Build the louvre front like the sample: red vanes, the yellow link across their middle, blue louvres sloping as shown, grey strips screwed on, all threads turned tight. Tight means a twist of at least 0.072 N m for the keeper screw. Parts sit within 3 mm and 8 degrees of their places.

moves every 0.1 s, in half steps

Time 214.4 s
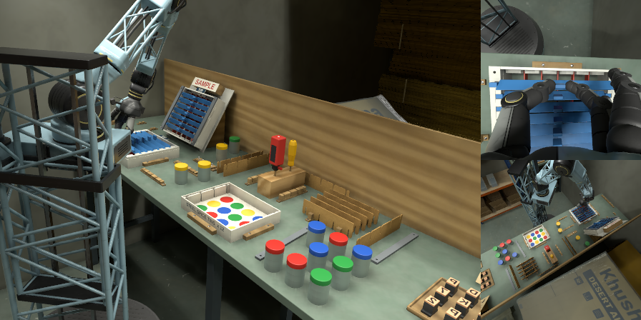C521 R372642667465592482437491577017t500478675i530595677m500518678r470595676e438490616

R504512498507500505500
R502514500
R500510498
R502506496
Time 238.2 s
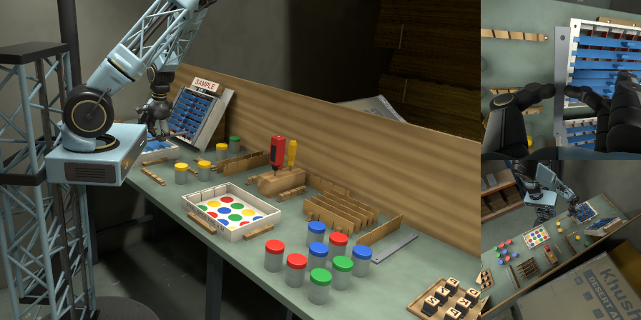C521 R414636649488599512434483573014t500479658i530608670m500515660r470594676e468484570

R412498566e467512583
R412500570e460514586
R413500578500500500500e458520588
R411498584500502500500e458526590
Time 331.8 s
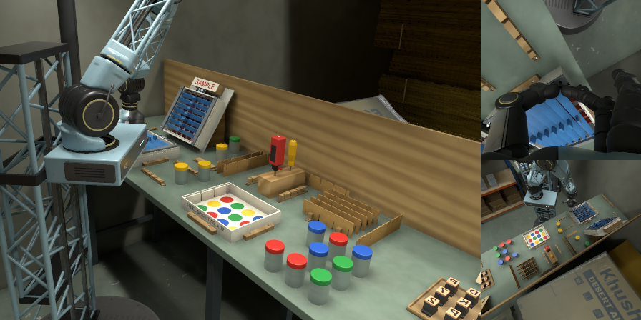C521 R391646636493600502401493490001t500486659i530600674m500510660r470600674e446481593

hold
hold
R500500500
hold
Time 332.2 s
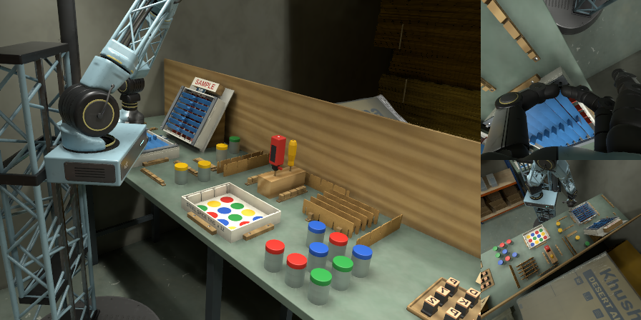C521 R391646635493600502401493490001t500486659i530600674m500510660r470600674e445481593

hold
R500502500
R500504500
R500506500
R500506500
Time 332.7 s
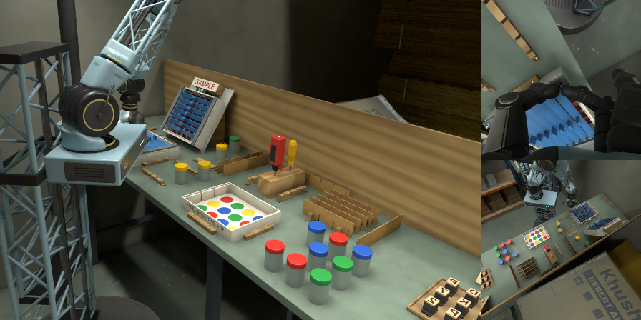C521 R391647635493600502401493490001t500486659i530600674m500510660r470600674e445481594

hold
hold
R500500498
hold
hold
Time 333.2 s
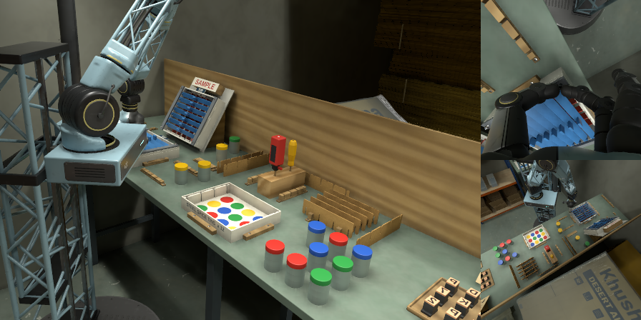C521 R391648635493600502401493490001t500486659i530600674m500510660r470600674e445481594

hold
R500504500
R500506500
R498504500
R500502500
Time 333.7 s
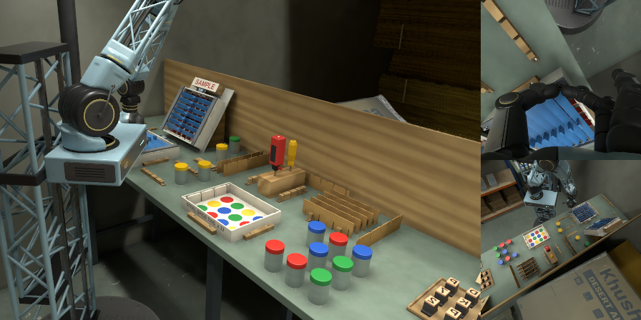C521 R391649636493600502401493490001t500486659i530600674m500510660r470600674e445482595

R500500500
hold
Rt500503498m500496499
Rt500501499m500499499
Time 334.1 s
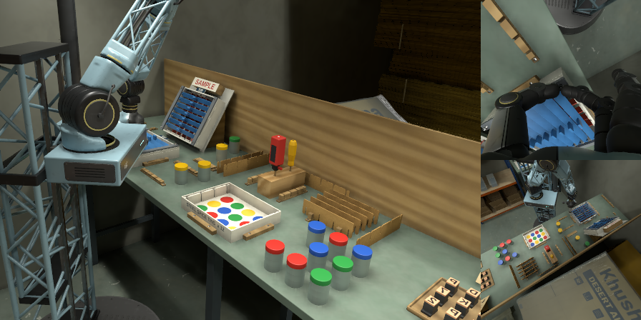C521 R391649636493600502401493490001t500486659i530600674m500510661r470600674e445482595

Rt500499500m500501500
hold
Rt500498500m500501500
Rt500496500i500510494m500504500r500510494
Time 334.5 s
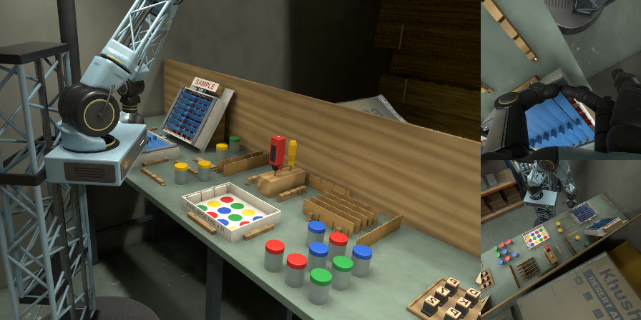C521 R391649636493600502401493490004t500484659i530600673m500511660r470601674e445482595

Rt500493500i500515491m500507500r500516490
Rt500495500i500516490m500507500r500516489
Ri500513491r500514489
Rt500499499i500510492r500510492
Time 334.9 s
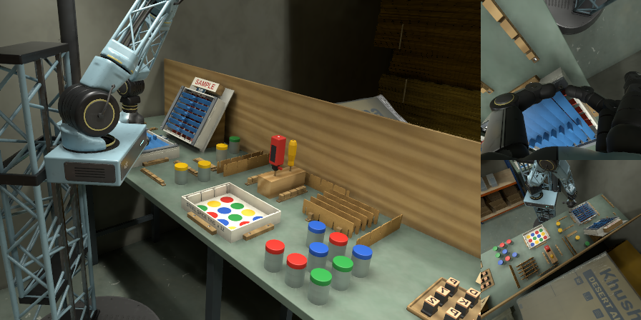C521 R391649636493600502401493490016t500479658i530618662m500518660r470619661e445482595

Ri500508494
Rr500504497
hold
hold
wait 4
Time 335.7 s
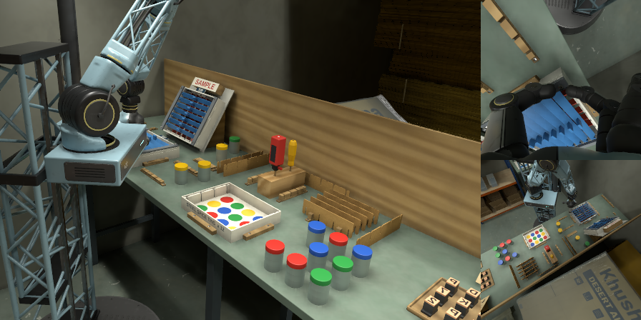C521 R391649636493600502401493490016t500479657i530625657m500519661r470625657e445482595

R500486500
R502472498
R510454495e514478451
R522442494e518470430
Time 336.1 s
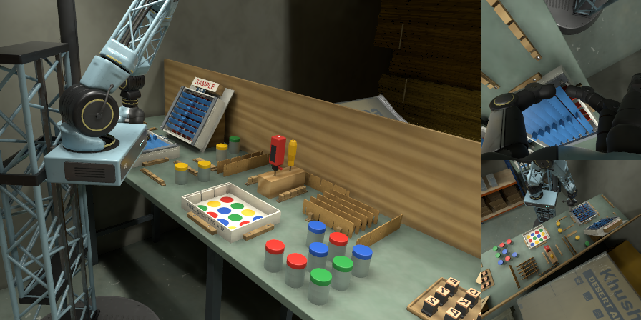C521 R392641635493600503401493490016t500479657i530624657m500519661r470625657e446479589

R539432490e502456409
R555428485e478444396
R561428482e462442395
R561432482e451448404
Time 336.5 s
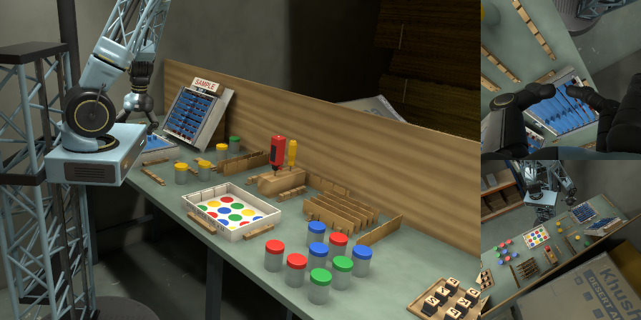C521 R403626632493600503401493490016t500479657i530624657m500519661r470625657e443468568

R555440485e444456419
R545448488e442464435
R535460491e450474454
R526474494e465484471
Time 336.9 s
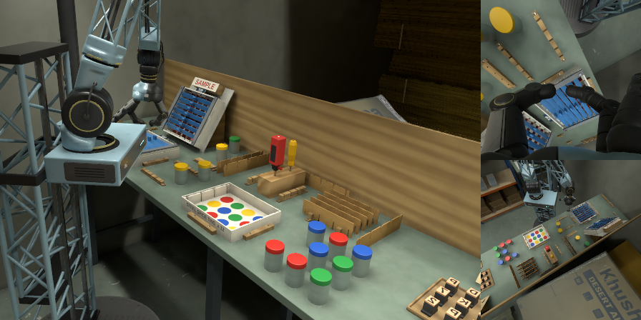C521 R412616630493600503401493490016t500479657i530624657m500519661r470625657e431460554

R514486497
hold
hold
hold
Rt500498502i500499500m500501501r500499500
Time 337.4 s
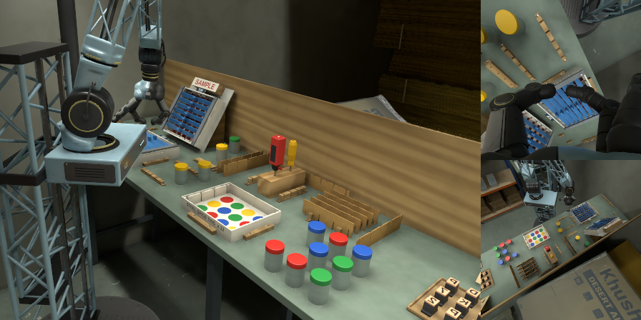C521 R413615630493600503401493490016t500479658i530624657m500519661r470625657e429459552

Rt500487512i500493506m500513511r500493506
Rt500465521i500482513m500539520r500481513
Rt500440518i500472517m500560516r500473517
Rt500444509i500473515m500556506r500474515
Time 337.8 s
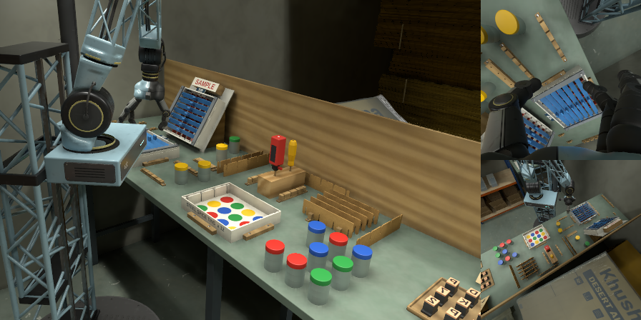C521 R413615630493600503401493490104t500438680i530603672m500566681r470603672e429459552

Rt500459499r500483509
Rt500479495m500516497
hold
Rt500496498
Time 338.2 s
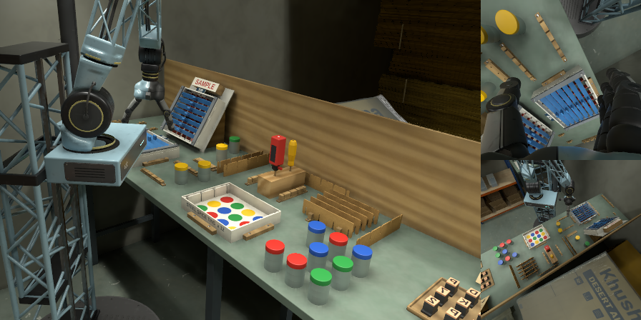C521 R413615630493600503401493490153t500409677i530591678m500590678r470591678e429459552

Rt500500499i500496501m500497500r500496500
Rt500505499i500493500m500493500r500493500
Rt500508500i500490500m500491500r500491500
Rt500510500i500489500m500490500r500490500
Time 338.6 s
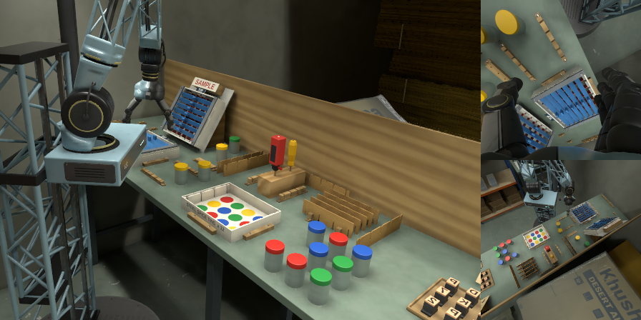C521 R413615630493600503401493490146t500414676i530584678m500583679r470584678e429459552

Rt500510500i500490500m500490500r500490500
Rt500509500i500490500m500490500r500490500
Rt500507500i500489500m500490500r500490500
Rt500506500i500489500m500490500r500489500
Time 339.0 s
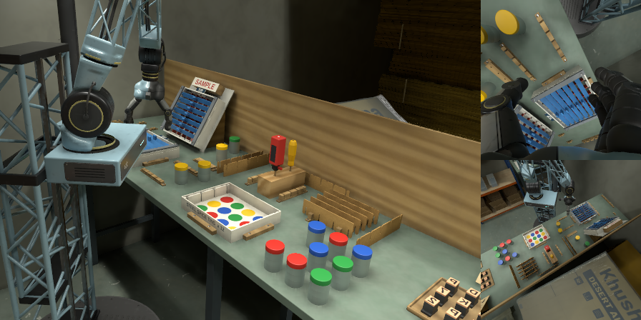C521 R413615630493600503401493490123t500424677i530571678m500571679r470571678e429459552

Rt500506500i500489500m500489500r500489500
Rt500507500i500489500m500490500r500489500
Rt500508499i500488500m500489500r500489500
Rt500509499i500488500m500489500r500489500
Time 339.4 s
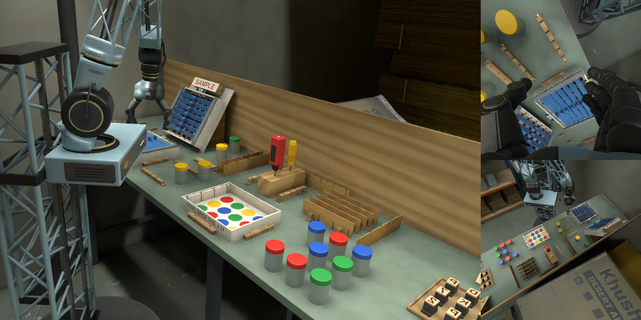C521 R413615630493600503401493490100t500433676i530555678m500556679r470556678e429459552

Rt500509499i500488500m500489500r500489500
Rt500510500i500495500m500489500r500489500
Rt500510500i500495500m500495500r500495500
Rt500511500i500496500m500495500r500495500
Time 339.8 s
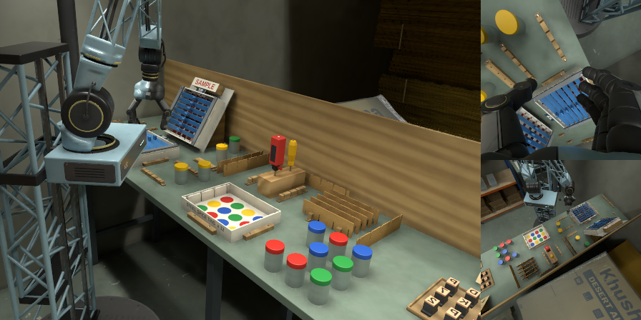C521 R413615630493600503401493490079t500443676i530547678m500546679r470546678e429459552

Rt500510500
Rt500500499i500499500m500499500r500499500
Rt500502500i500497500m500497500r500497500
Rt500502500i500499500m500499500r500499500
Rt500505501
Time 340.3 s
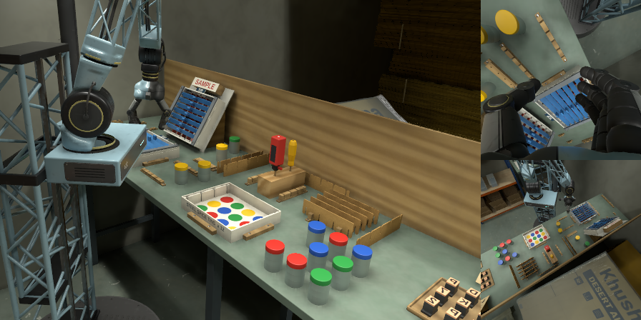C521 R413615630493600503401493490071t500449676i530543678m500543679r470543679e429459552

Rt500505500
Rt500501500i500499500
Rt500502500i500501500r500501500
R500494500t500502500i500501500
R500480500i500501500
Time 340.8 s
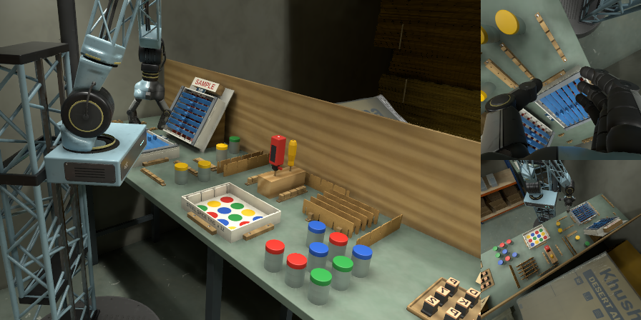C521 R413615630493600503401493490067t500453676i530544678m500543679r470543678e428459552

R500466500
R500454498e433478470
R500448498e399474471
R500446498e383478477
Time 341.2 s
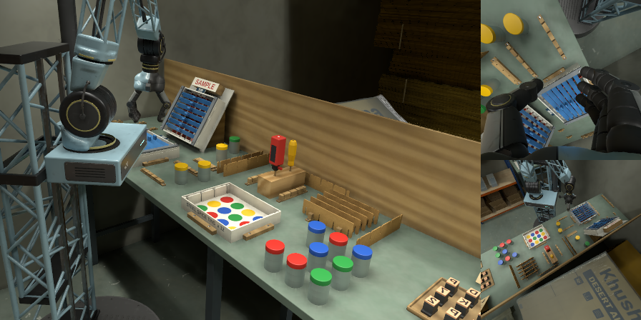C521 R413606630493600503401493490066t500454676i530544678m500543679r470544678e415455546

R510448499498502500500e378486485
R516450499498504500500e381494493
R530462499500506500500
R560480499500512500500
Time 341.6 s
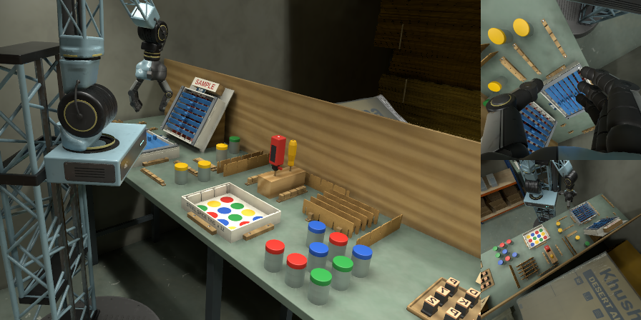C521 R417596630493600503400494493066t500454676i530544678m500543679r470544678e391453544

R580494499500516502500
R586500500500516502500
R582500499500516500500
R582500495500516500500
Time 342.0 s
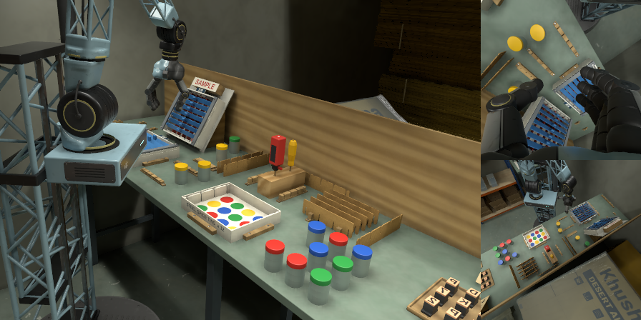C521 R434595630492600504400492504066t500454676i530544678m500543679r470544678e406453543

R581500485500516500500
R576500473500518498500
R571500463500518498500
R571500459498518500500
